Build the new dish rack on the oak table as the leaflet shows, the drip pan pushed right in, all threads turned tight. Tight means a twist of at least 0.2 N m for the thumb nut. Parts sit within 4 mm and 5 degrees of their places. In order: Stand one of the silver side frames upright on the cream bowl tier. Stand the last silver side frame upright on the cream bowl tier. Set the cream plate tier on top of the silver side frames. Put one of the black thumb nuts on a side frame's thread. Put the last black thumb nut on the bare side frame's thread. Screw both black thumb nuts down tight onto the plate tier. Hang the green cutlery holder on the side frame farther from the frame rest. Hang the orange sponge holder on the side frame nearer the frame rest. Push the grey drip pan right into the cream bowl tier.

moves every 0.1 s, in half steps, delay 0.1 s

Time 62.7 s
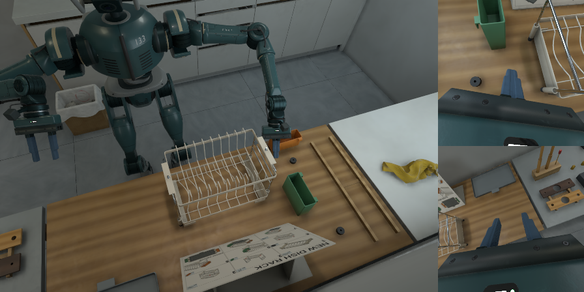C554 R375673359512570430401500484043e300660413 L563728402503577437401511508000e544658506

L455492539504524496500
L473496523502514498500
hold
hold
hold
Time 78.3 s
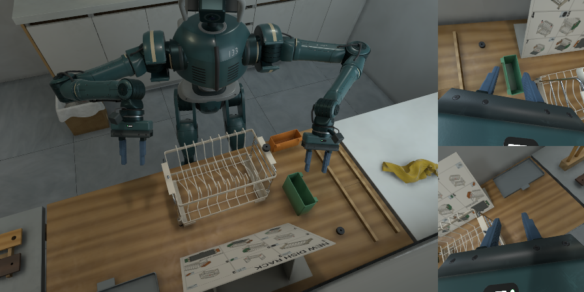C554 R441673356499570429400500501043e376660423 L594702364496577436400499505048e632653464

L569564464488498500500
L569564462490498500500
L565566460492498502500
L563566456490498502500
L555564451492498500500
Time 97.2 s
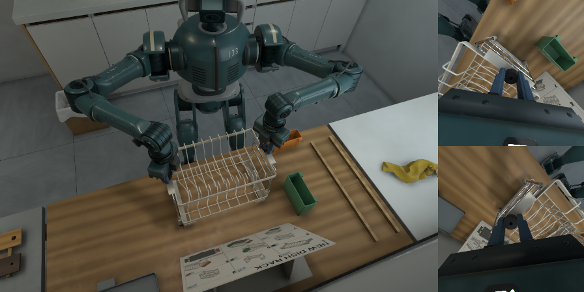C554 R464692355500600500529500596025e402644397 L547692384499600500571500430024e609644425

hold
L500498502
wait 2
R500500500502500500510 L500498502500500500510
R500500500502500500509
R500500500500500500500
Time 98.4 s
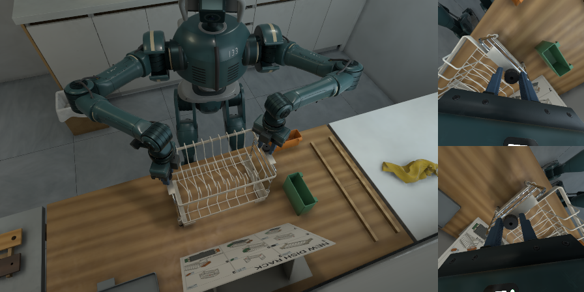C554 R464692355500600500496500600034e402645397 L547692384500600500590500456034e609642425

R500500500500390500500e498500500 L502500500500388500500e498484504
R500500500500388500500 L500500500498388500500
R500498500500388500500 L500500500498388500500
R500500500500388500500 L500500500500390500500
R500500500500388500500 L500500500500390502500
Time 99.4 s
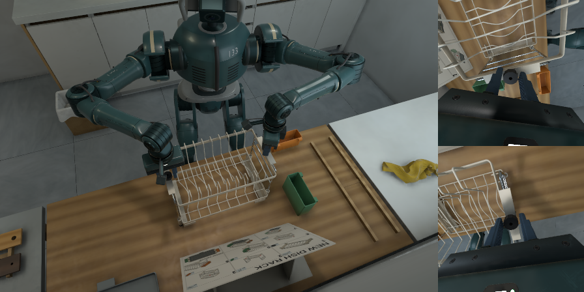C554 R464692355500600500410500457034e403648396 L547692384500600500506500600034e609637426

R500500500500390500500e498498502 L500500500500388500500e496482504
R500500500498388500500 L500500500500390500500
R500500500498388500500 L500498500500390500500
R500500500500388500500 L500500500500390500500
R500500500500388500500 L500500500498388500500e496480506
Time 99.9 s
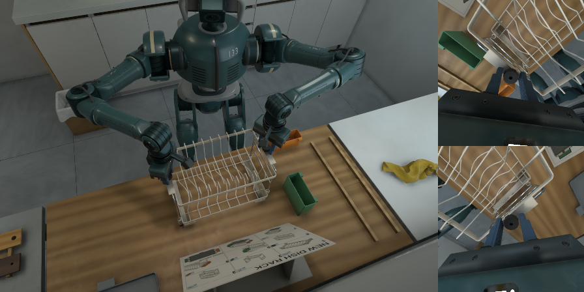C554 R464692355500600500502500400034e402649396 L547692384499600500412499547034e608632427

R500500500500390500500 L500500500498390500500
R498500500500390500500 L500498500500390500500
R500500500500388500500 L500500500500390500500
R500500500500388500500 L502500500500388500500e492476506
R500500500500388500500 L500500500500388500500
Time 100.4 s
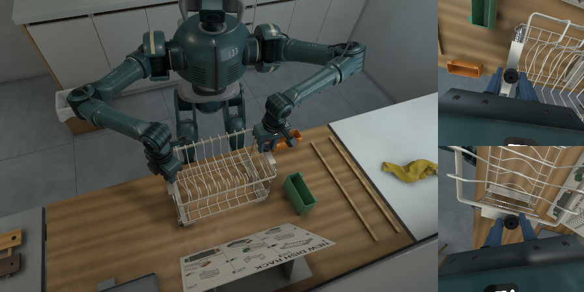C554 R464692355500600500587500451034e402651396 L547692384499600500414499448034e606627429

R500500500500388500500e500500500 L500500500500388498500
R500502500500388500500 L500500500500390500500
R500500500498388500500 L502500500500390500500
R500500500498388500500 L502500500500388500500
R500500500500414500500 L500500500500414500500
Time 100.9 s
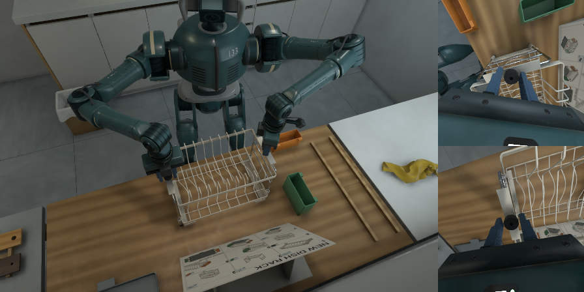C554 R464692355500600500586500551034e402652396 L547692384499600500501500400034e604622430

R500500500500458502500 L500500500500458500500
L500500500
hold
R500500500500500500466 L500500500500500500466
hold
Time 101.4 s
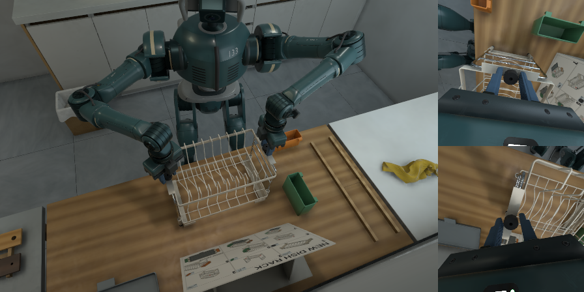C554 R464692355500600500568500573034e403652396 L547692384499600500530501405034e604621430

hold
hold
hold
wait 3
R500500500500546498500e498492502 L500500500500546500500e500502500
R500500500500594498500 L498500500500592500500
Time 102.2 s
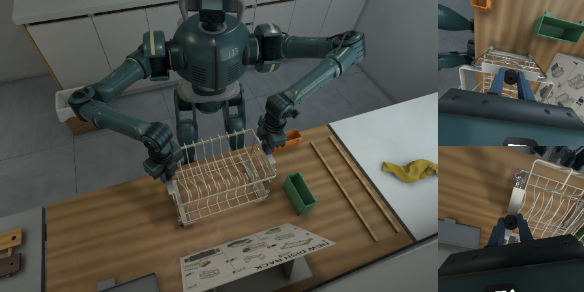C554 R464692355500600500568500574025e403652396 L547692384499600500530501405026e604621430

R500500500500612500500 L498500500500610500500
R502500500502612500500 L500500502500610500500
R500500500500610500500 L500500502500608500500
R500500500500610500500 L500500502502610500500
R500500500500612498500 L498500502502610500500e504514494
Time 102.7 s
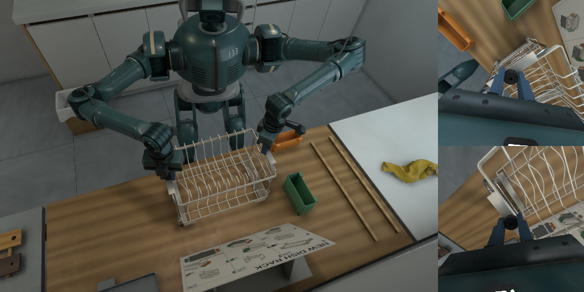C554 R464692355500600500599500487025e403651396 L547692384500600499440499420026e606626429

R500500500500612498500 L500500502502610500500
R500500500500612500500 L500500502502610500500
R500500500500612500500e502490500 L500500502502610500500
R500500500500612500500 L500500502502610500500
R500500500500612500500 L500500502502610500500e502512496
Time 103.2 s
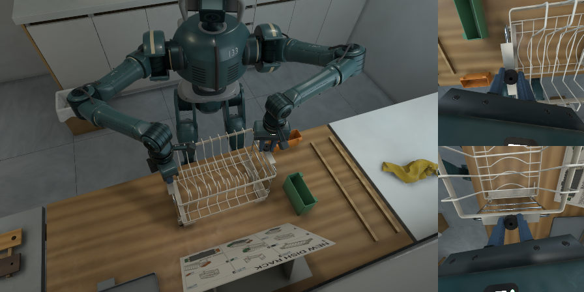C554 R464692355500600500539500408025e403649396 L547692383499600500400499509026e607631428

R500500500500612500500 L500500502502610500500
R500500502500610500500 L500500502500610500500
R500500502500612500500 L500500500500610500500
R500500500500612500500 L500500500502610500500e500510496
R500500500500612500500 L500500500502610500500
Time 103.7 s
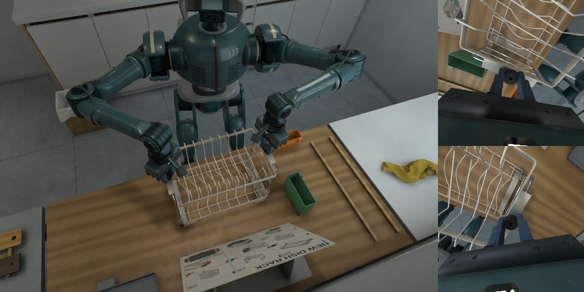C554 R464692355500600500440500420025e402648396 L547692384499600500456500590026e609635427

R500498502500612500500e500488502 L500498502500610500500
R500498502500612500500 L500498502500610500500
R500498502500612498500 L500498500502610500500
R500498500500612498500 L498498500502610498500e500508496
R502498500500610500500 L500498500502610498500
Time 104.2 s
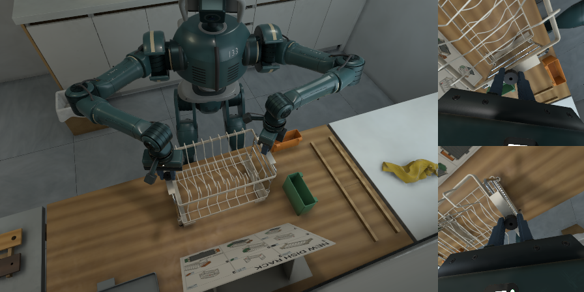C554 R464692355500600500401500512025e402647397 L547692384499600500554501584026e609639426

R502498500500610500500 L500500500502610500500
R502498500500612498500 L500500500502608500500
R500498500500612498500 L500498502500610500500e500508498
R500498500500612498500e500488502 L500498502500610500500
R500498500500612500500 L500498500500610500500
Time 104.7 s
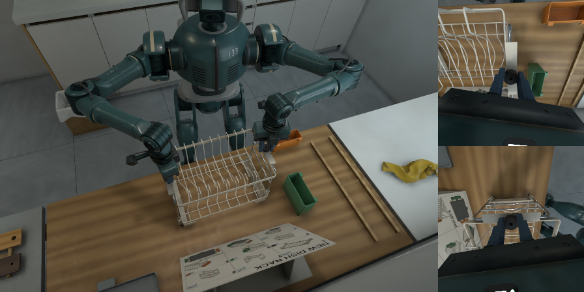C554 R464692355500600500469500595025e402645397 L547692384499600500599501487026e609642425

R500498502500604500500 L500498500500602500500
R500498502500566500500 L500498500500564500500
R500498500500524500500 L500498500500524500500
R500498500
hold
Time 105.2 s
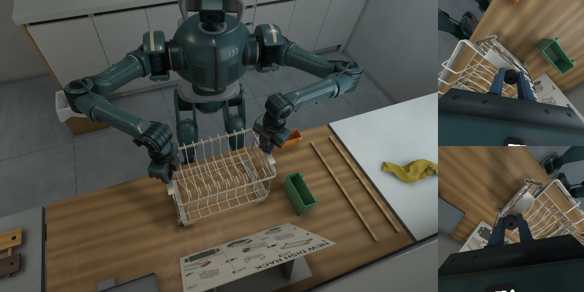C554 R464692355500600500529500596025e402644397 L547692384499600500575500434026e609644425

hold
hold
hold
R500496502
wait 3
R500498500500500500510 L500498502500500500510
R500498500500500500509 L500498502500500500508
hold
hold
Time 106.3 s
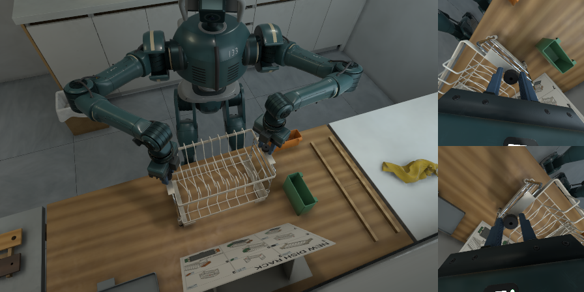C554 R464692355500600500529500596034e402644397 L547692384499600500575500434034e609644425

R500500500500476500500 L500500498500476500500e496488500
R500500500500432500500 L500500500500432500500
R498500500500400500500 L500500500500400500500
R498502500500390500500 L500502500500392500500
R500500500500388500500 L500500500500390500500
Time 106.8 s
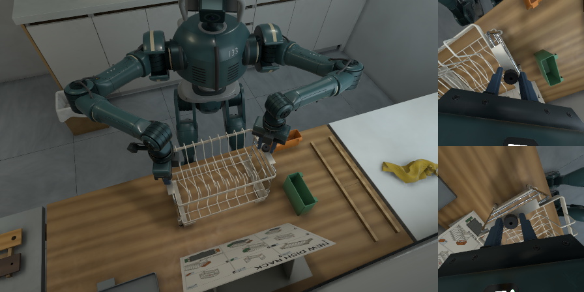C554 R464692355500600500486500599034e402645397 L547692384499600500596501471034e609642425

R500500500500388500500e500500500 L500500500500390500500e500486504
R500500500500388500500 L500500500500392500500
R500500500500388500500 L500500500500390500500
R500500500500390500500 L500500500500390500500e500486504
R500500500498388500500 L500500500500390500500
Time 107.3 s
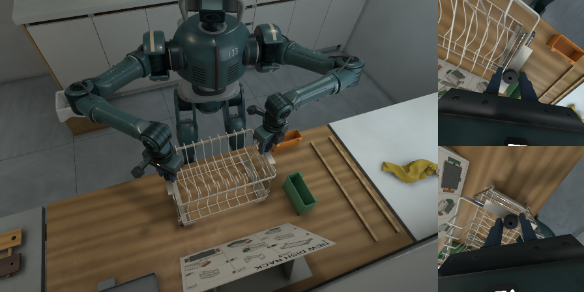C554 R464692355500600500407500538034e402646397 L547692384499600500574500567034e609639425

R500500500498388500500 L500498500498390500500
R500500502500388500500 L500500500500390500500
R500500500500388500500 L500500500500390500500e498484504
R500500500500390500500 L500500500500392500500
R500500500500390500500 L500500500500392500500
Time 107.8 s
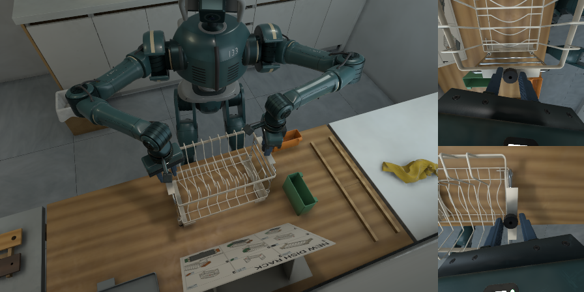C554 R464692355500600500421500439034e402648397 L547692384499600500481500598034e608636426

R500500500500388500500e500500500 L500500500500390500500e496484504
R500500500500388500500 L500500500498390498500
R500500500500388500500 L502500500498390498500
R500500500500388500500 L500500500500390500500
R500500500500388500500 L500500500500390502500e496480506
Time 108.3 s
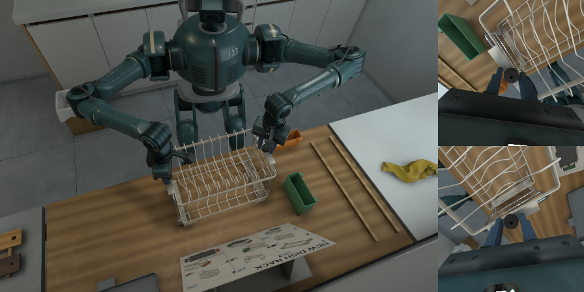C554 R464692355500600500523500403034e402649396 L547692384500600500403500526034e607631427

R500500500498390500500 L500498500500390500500
R500500500498390500500 L500498500500390500500
R500500500500388500500 L502500500500390500500
R500500500502388500500e500500500 L502502500498390500500
R500500500500388500500 L500500500498390498500
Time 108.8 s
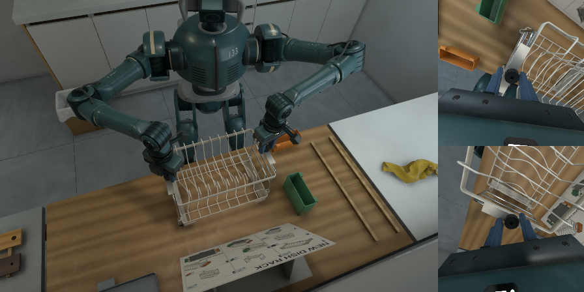C554 R464692355500600500592500460034e402651396 L547692384499600500421500438034e606627428

R500500500500388500500 L500500500500390500500e486474504
R500502500500388500500 L500500500500390500500
R500500500500388500500 L500500500500390500500
R500498500500414500500 L500500500500416500500
R500500500500458500500 L500498500500460500500
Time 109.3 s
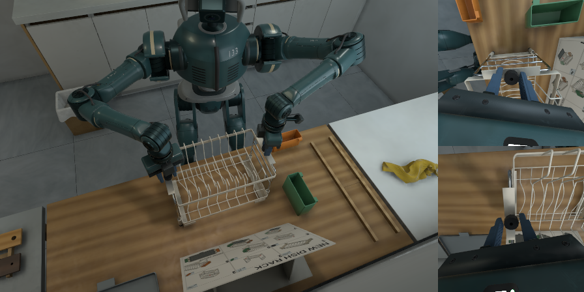C554 R464692355500600500580500559034e403652396 L547692384500600500512500401034e604621430

hold
hold
R500500500498500500466 L500500500500500500466
hold
hold
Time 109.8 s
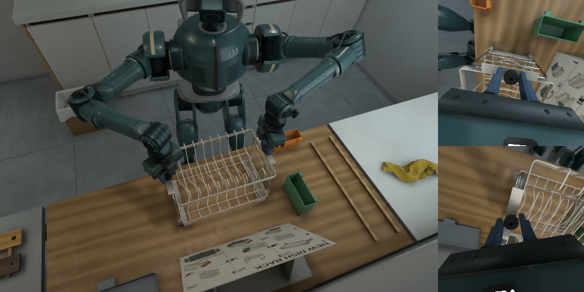C554 R464692355500600500568500574026e402652396 L547692384500600500530500404026e603620430

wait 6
R500500498
hold
hold
hold
R502500500500546500500 L500502500500546500500
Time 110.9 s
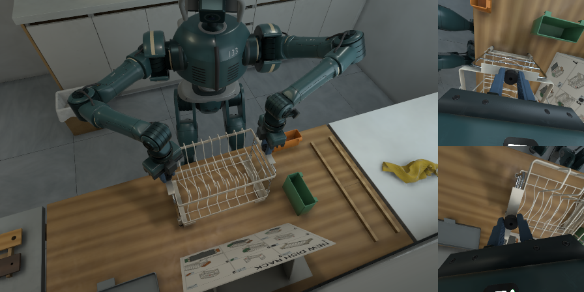C554 R464692355500600500568500573025e402652396 L547692384500600500529500404025e603620430

R502500500500594500500e502488500 L500502500500592500500
R500500500500610500500 L500502500502608500500
R500500500500612500500 L500502502502610500500e508518494
R500500500502612500500 L500502502502610500500
R500500500502612500500 L500502502502610500500
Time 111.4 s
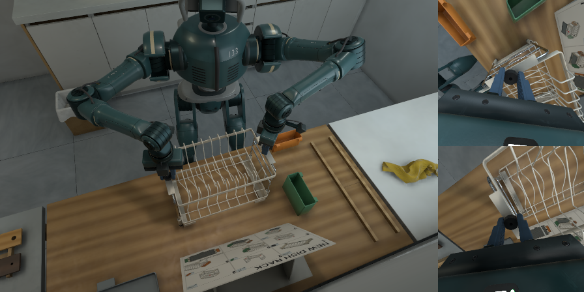C554 R464692355500600500600500497025e402650396 L547692383500600500449500414025e605625429

R500500500500612500500 L500502502502610500500
R500500500500612500500 L500502502502610500500e504516496
R500500500500612500500 L500502504502610500500
R500500500500612500500 L500502504502610500500
R500500500500610500500 L500502502502610500500
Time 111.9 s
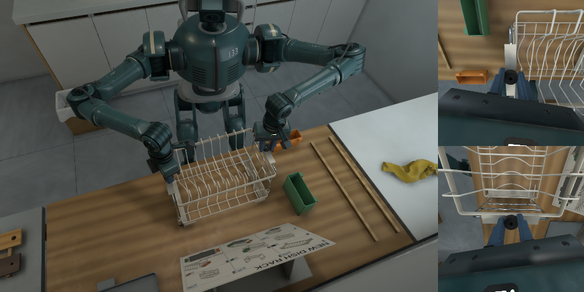C554 R464692355500600500548500412025e402650396 L547692383499600500400499499025e607629428

R500500500500612500500 L500502502502610500500e502512496
R500500500500612500500 L500502502502610500500
R500500500500612498500e496490504 L500502502500610500500
R500500502500612498500 L500500502500610500500
R500500502500612500500 L500500502502610498500
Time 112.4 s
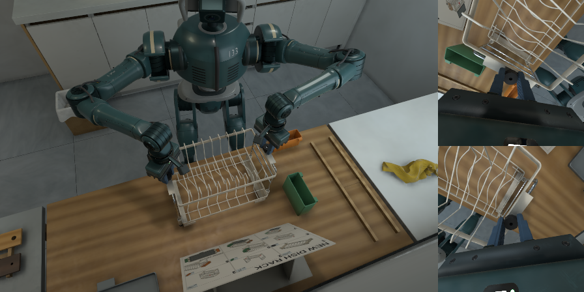C554 R464692355500600500448500415025e402648396 L547692383499600500447500585025e608634427

R500500500502610500500 L500500502502610498500
R500500502502610498500 L500500500502610500500e500510496
R500500502500612498500 L500500500502610500500
R502500502500612500500 L500500500502610500500
R502500502502612500500e500490502 L500500500502610500500
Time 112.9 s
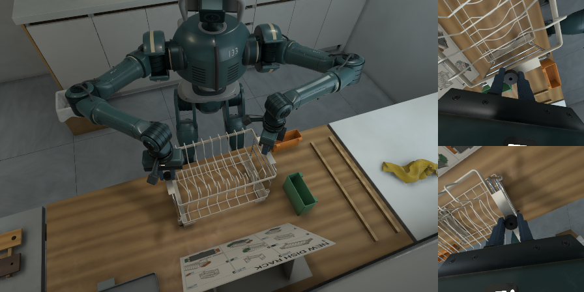C554 R464692355500600500401500512025e402647397 L547692384500600500554500584025e609639426

R502500502500612498500 L500500500502610500500
R500500502500612498500 L500500500500610500500e500506498
R500500500500612498500 L500500500500608500500
R500500500500612498500 L500500500500608500500
R502500500500612498500 L500500498500610500500
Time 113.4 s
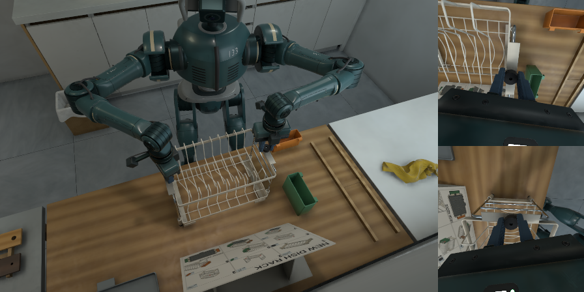C554 R464692355500600500451500587025e402645397 L547692384500600500600500508025e609641425

R502500500500612500500 L500500498500610500500e500508498
R500498500500604500500 L500500500502602500500
R500498500500564498500 L498500500500564500500
R500498500500522500500 L498500500500524500500
R500498500500504500500
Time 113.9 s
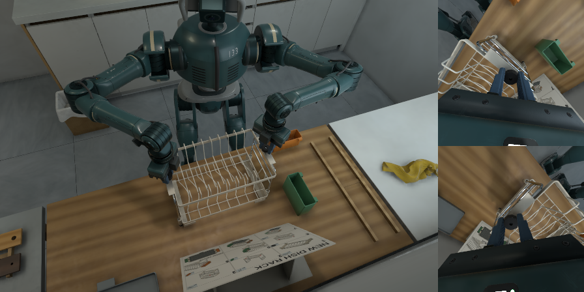C554 R464692355500600500529500596025e402645397 L547692384500600500575500434025e609643425

hold
R500498500500500500510 L498498500500500500510
R502498500500500500508 L500498500500500500509
L500498500
hold
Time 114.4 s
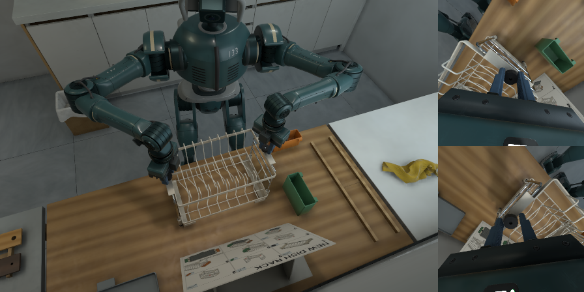C554 R465692355500600500529500596033e402645397 L547692384500600500575500434025e609643424

hold
hold
R498502500500492500500 L500500500500492502500
R498502500500454500500 L500502500500454502500
R500500500500412500500e500500500 L500502500500414500500
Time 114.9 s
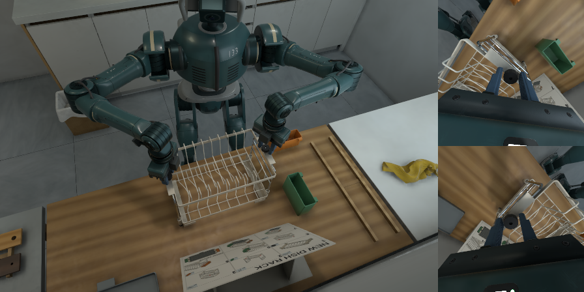C554 R464692355500600500523500597033e402645397 L547692384499600500579501439034e609643425

R500500500500392500500 L500500500500394500500
R500500500500388500500 L500500500500390500500e500484504
R500500500500388500500 L502500500500390500500
R500500500500388500500 L500500500500390500500
R500500500500390500500 L500500500500390500500
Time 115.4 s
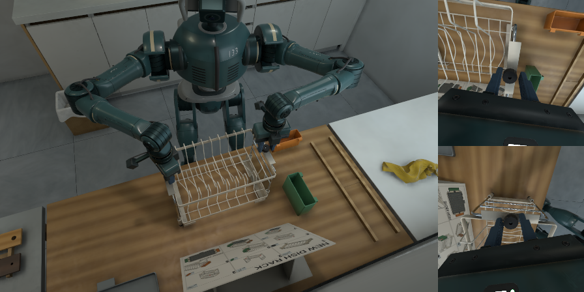C554 R464692355500600500431500572033e402646397 L547692384499600500595501532034e609641425

R500500500500390500500 L500500500500392500500e498484504
R500500500498388500500 L500500500500392500500
R500500500498388500500e500500500 L500500500500390500500
R500500500500388500500 L500500500500390500500
R500500500500388500500 L500500500498390500500
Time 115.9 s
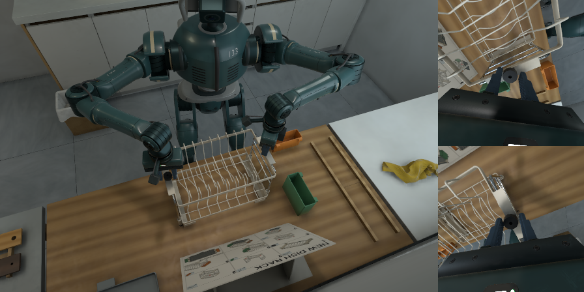C554 R464692355500600500406500467033e402647397 L547692384499600501513500599034e608637426

R500500500500388500500 L500500500498390500500e498484504
R500500500500388500500 L502500500500390500500
R500500500500388500500 L500500500500390500500
R500500500500388500500 L500500500500390500500
R500500500500390500500 L500498500500392500500e494480504
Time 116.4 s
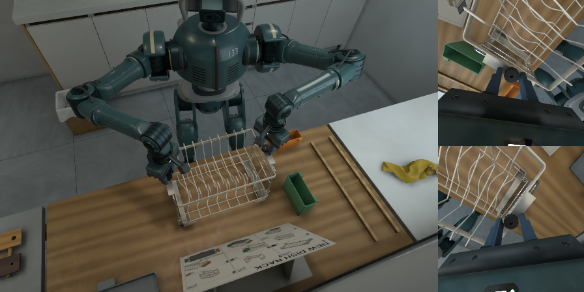C554 R464692355500600500481500402033e402649396 L547692384499600500422499562034e608634427

R500500500500388500500 L500500500500390500500
R500500500500388500500e500500500 L500500500498390500500
R500500500500390500500 L502500500498392500500
R500500500500388500500 L500500500500390500500
R500500500500388500500 L500500500500390500500e492480504
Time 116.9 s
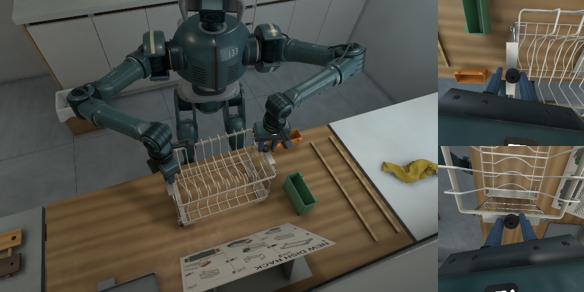C554 R464692355500600500575500434033e403650396 L547692384499600500406499466034e607629428

R500500500500388500500 L500500500500390500500
R500500500500388500500 L500500500500390500500
R500500500500388500500e500498500 L500500500500390500500
R500500500500390500500 L500500500500392500500
R500500500500390500500 L500500502500392500500
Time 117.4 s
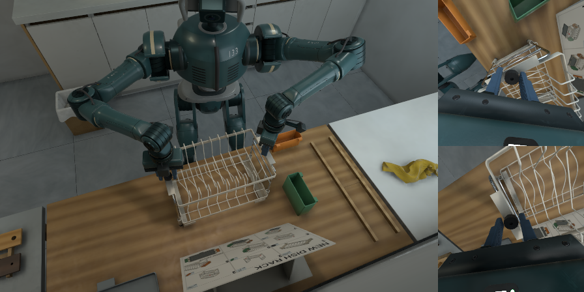C554 R464692355500600500598500522033e403651396 L547692384499600500471500404034e605625429

R500502500500396500500 L502500500500398500500e488476506
R500500500500434500500 L502500500500434500500
R500498500500476500500 L500498500
hold
R500500500500500500466 L500500500500500500466
